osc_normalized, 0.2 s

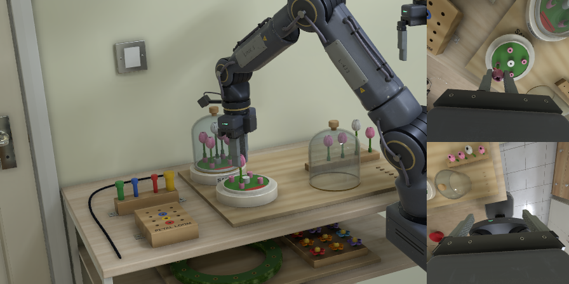R 377 -7 342, 0 0 -100, 0 -100 0, 110. L 415 473 125, -1 0 -100, 69 -72 0, 25. Base. Camera -1097 894 673, 93 -22 -30, -25 -97 -7

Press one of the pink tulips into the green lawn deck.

[-0.002, -0.001, 0.001, 0.000, 0.000, 0.000, -1.00, 0.000, 0.000, 0.000, 0.000, 0.000, 0.000, 0.64, 0.000, 0.000, 0.000]
